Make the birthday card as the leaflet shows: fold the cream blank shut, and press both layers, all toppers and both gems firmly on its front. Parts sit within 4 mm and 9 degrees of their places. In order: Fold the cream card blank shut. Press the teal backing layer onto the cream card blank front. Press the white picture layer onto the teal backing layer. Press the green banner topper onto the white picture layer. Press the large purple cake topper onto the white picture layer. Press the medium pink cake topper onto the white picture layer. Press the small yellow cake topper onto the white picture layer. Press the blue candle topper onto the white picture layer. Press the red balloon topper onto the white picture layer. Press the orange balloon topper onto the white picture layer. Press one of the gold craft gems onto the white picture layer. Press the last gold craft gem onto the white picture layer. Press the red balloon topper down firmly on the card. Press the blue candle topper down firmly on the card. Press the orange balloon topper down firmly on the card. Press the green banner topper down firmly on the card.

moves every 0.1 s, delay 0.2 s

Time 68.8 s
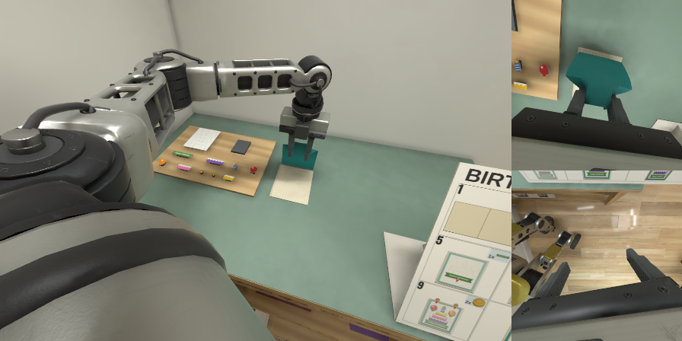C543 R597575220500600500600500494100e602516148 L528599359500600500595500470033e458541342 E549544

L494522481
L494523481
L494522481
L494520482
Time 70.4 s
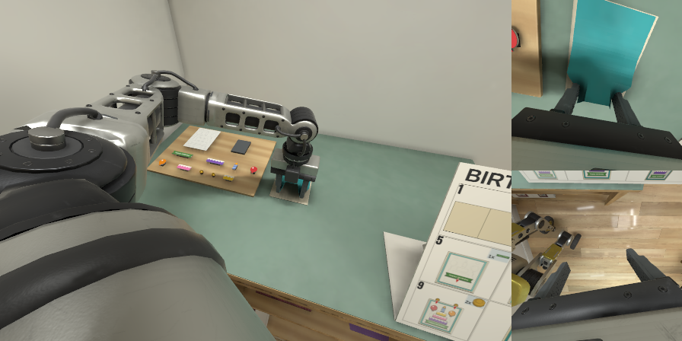C543 R597575220500600500600500494100e602516148 L523617344500600500596500471072e453547340 E549544

L500502500
hold
hold
hold
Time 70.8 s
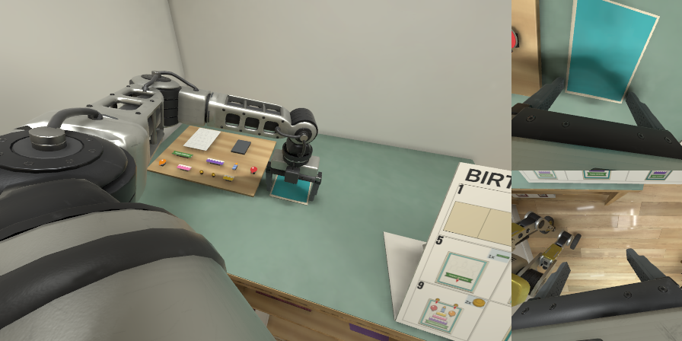C543 R597575220500600500600500494100e602516148 L523618344500600500596500471110e453547340 E549544

L500499500
L500497500
L500490500
L500486502500500500460
L502491508500500500460
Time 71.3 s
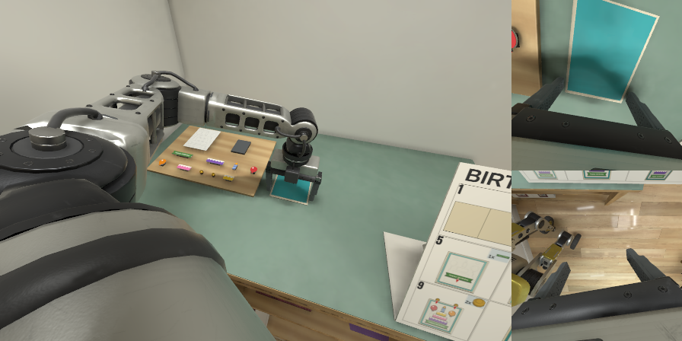C543 R597575220500600500600500494100e602516148 L523616344500600500596500471110e453546340 E549544

L505499515500500500460
L507503521500500500460
L508504523500500500466
L507503520
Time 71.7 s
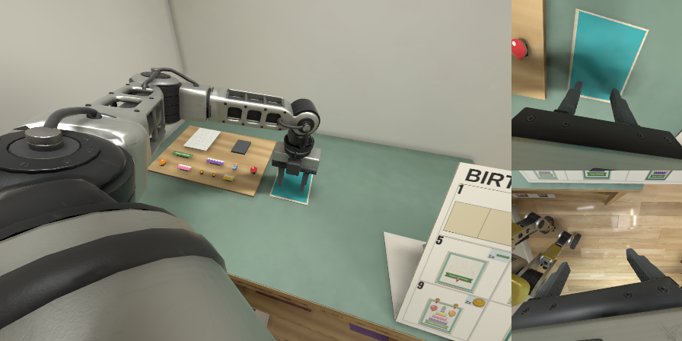C543 R597575220500600500600500494100e602516148 L525614351500600500596500471017e455546340 E549544

L504502514
L502501507
hold
hold
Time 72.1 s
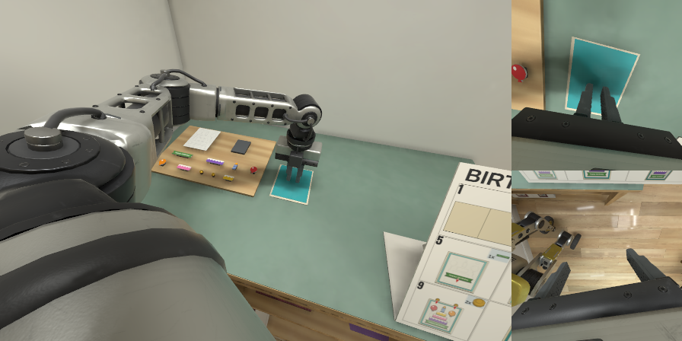C543 R597575220500600500600500494100e602516148 L527615356500600500596500471015e458547341 E549544

hold
L500505500
L500509501
L499511500
L500509500
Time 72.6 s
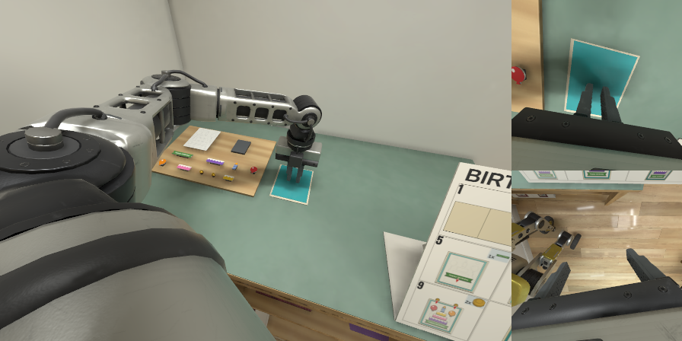C543 R597575220500600500600500494100e602516148 L527617356500600500596500471015e458547340 E549544

L500508500
L500508500
hold
hold
